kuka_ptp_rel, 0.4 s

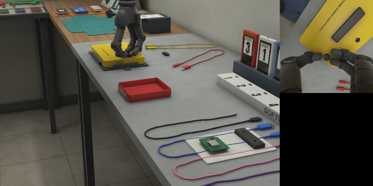R joints -8 118 4 122 -71 21 136, 531 -576 890, -1 1 -100, 99 -12 -1, 20, tips 0 -22 159, 15 21 160, -15 21 160. Torso joints 499. Base. Camera -637 -1195 1278, 83 41 -37, 44 -90 -1

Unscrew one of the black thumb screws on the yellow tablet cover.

PTP_REL {A1 -0.52, A2 0.10, A3 0.43, A4 -0.11, A5 -0.23, A6 0.08, A7 4.16}
GRIP(20.6)
